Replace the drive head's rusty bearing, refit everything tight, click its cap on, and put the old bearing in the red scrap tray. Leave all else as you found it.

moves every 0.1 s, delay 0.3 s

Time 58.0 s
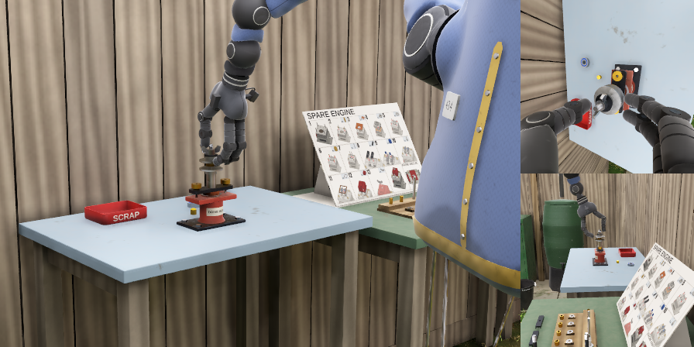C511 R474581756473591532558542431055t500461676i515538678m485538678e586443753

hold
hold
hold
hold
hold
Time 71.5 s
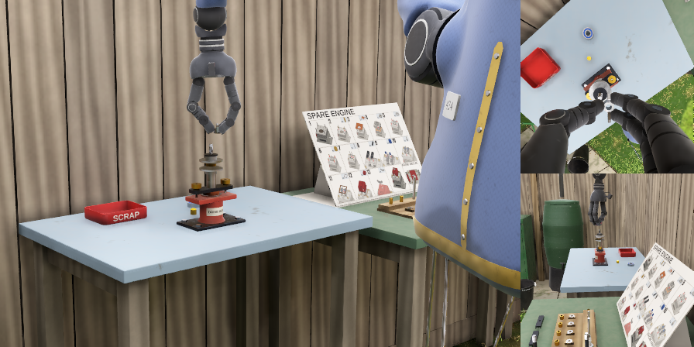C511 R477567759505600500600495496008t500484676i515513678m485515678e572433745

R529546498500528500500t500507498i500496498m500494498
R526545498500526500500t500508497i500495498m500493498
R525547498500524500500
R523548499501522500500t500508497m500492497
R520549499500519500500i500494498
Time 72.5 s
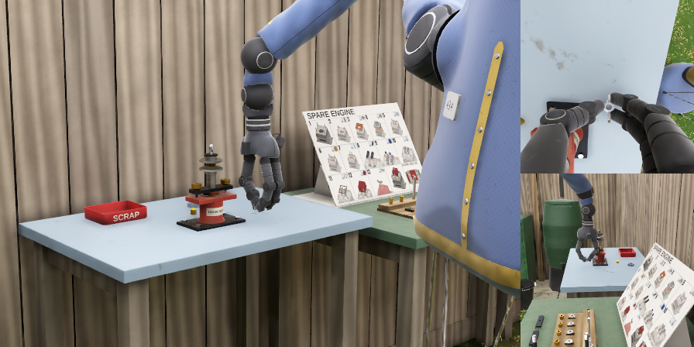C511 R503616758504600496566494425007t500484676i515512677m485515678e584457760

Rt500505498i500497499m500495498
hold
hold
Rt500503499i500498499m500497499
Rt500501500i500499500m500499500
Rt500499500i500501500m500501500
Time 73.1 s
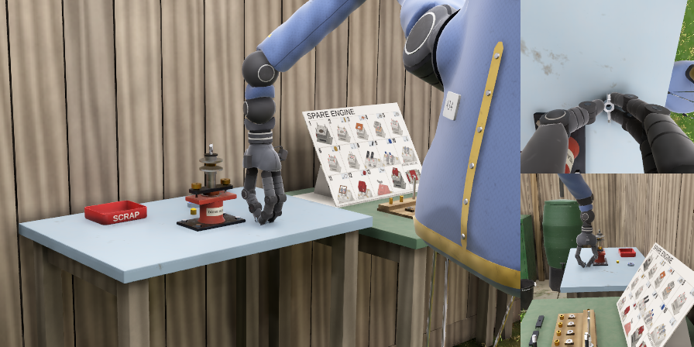C511 R504622758504600496564495423008t500484676i515513678m485515678e582461762

Rt500497500i500503500m500503500
Rt500496500i500504500m500504500
Rt500496500i500504500m500504500
Ri500505500
Ri500505500m500502500
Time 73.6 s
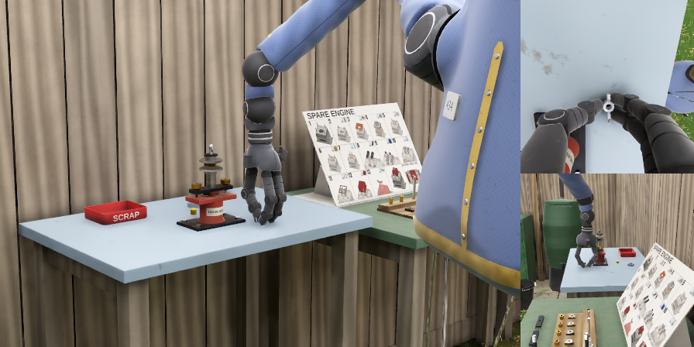C511 R504622758504600496564495423012t500481676i515514678m485517678e582461762

Rt500499500
hold
R501492500t500492500i500508500m500508500
R501482500t500483500i500516500m500516500
R498469499t500479500i500521500m500521500
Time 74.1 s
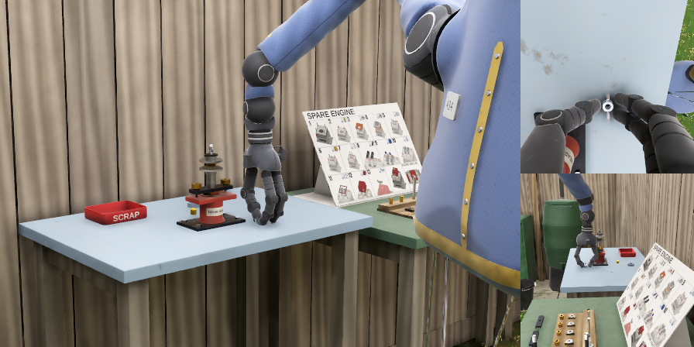C511 R504622758504600496564495423020t500478676i515521678m485521678e582461762

R494458499t500484500
R487452499
R481453500500500501500i500504500m500504500
R475455500501500501500
R473457501
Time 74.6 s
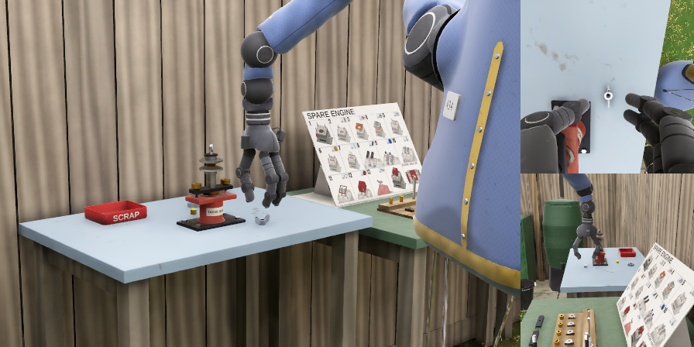C511 R502608758503600496564495423062t500457677i515541678m485541678e585454759

R473457500
R473457500
R472458499501500501500
R472460499
R474470499
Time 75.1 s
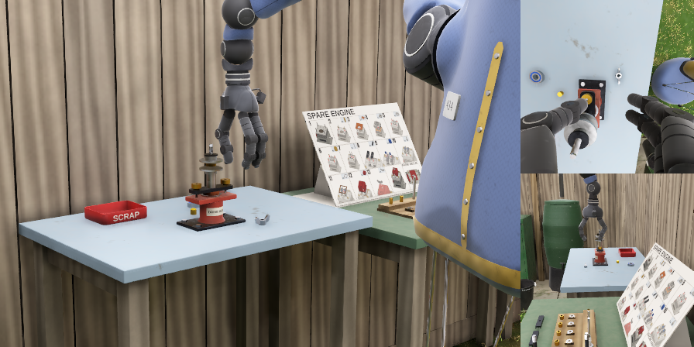C511 R488584759502600497564496423066t500455677i515543678m485543678e585447755

R479487500
R485507500
R491526500501500501500
R495537499
R499539499
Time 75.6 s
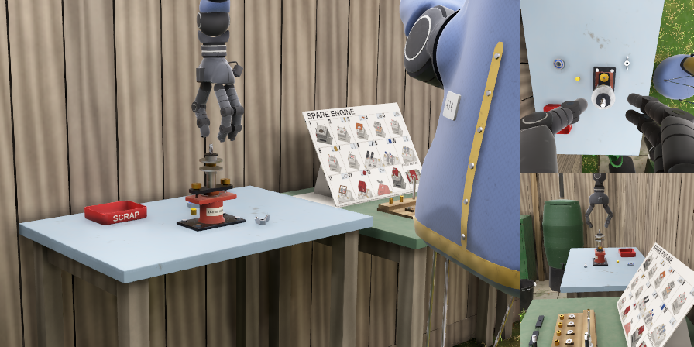C511 R474570759502600498564497423066t500455677i515543678m485543678e577443753

R501532499
R502519499
R502508498
R501502499
R501500499
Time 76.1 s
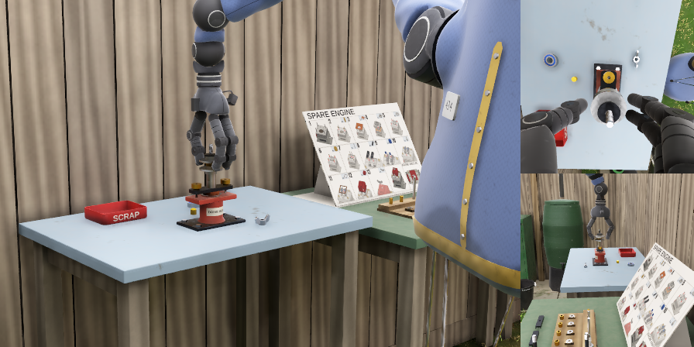C511 R472589759502600499564498423066t500455677i515543678m485543678e570453758

hold
R501499499
hold
hold
Rt500504500i500496500m500496500
Rt500505500i500495500m500495500
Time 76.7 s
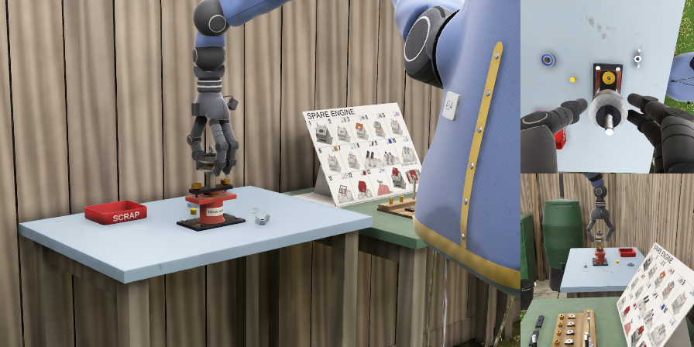C511 R472591759501600499564498423066t500455677i515543678m485543678e570455758

Rt500505500m500495500
Rt500505500i500495500m500495500
Rt500505500i500495500m500495500
Rt500505500i500495500m500495500
Rt500499500i500499500m500499500
Rt500503499i500498499m500497499
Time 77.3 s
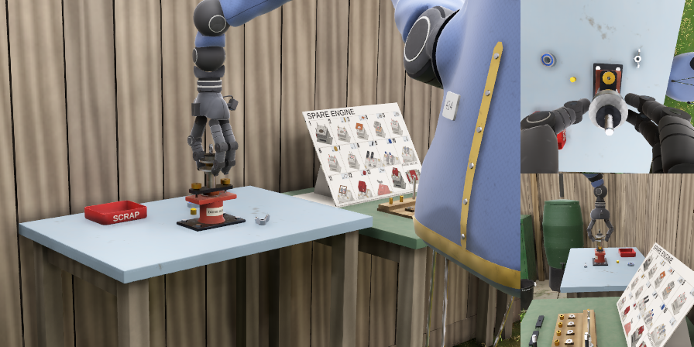C511 R472591759501600499564498423054t500461677i515538678m485538678e570455758

Rt500507498i500496499m500495499
Rt500511498i500494499m500493499
Rt500510498m500493499
Ri500493499
Rm500492498
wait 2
R501488499
R501477499
R501467499
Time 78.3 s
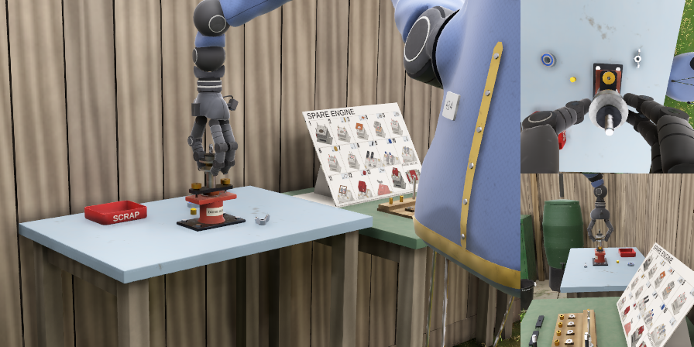C511 R472591759501600499564498423050t500463676i515536678m485536678e570455758

R502461500
R501459500
R501460500
R505469502
R510479506
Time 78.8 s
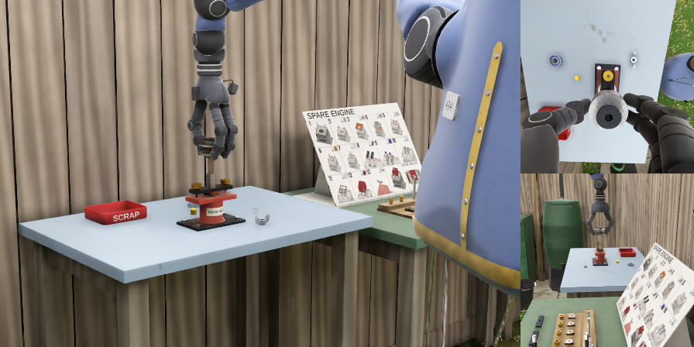C511 R472579759501600499564499423050t500463676i515536678m485536678e573448755

R516500512
R521519517
R524534519
R525540519
R524542518
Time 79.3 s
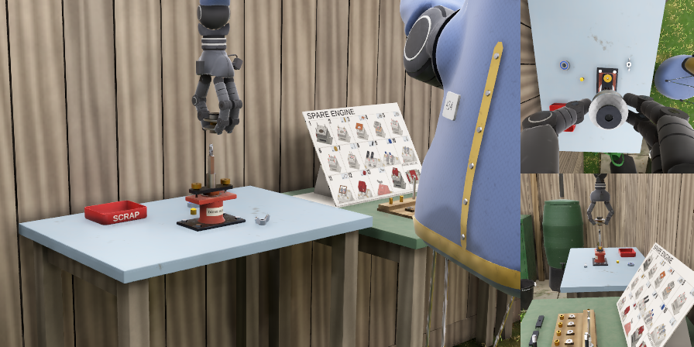C511 R476567762501600499564499423050t500463676i515536678m485536678e579442752

R523543517
R521544516
R520544515
R519546514
R517546512
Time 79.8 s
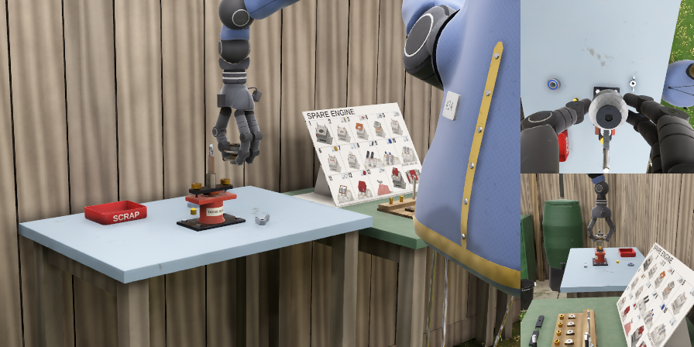C511 R488589772501600498564498423050t500463676i515536678m485536678e583449757

R512542508
R506534503e490525510
R503523500
R502512499
R501504499
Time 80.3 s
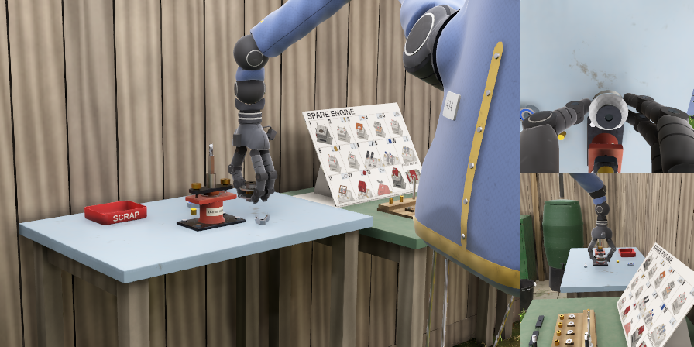C511 R496614780501600498564498423050t500463676i515536678m485536678e580459761

hold
hold
hold
Rt500504499i500497499m500496499
Rt500499500i500499500m500499500
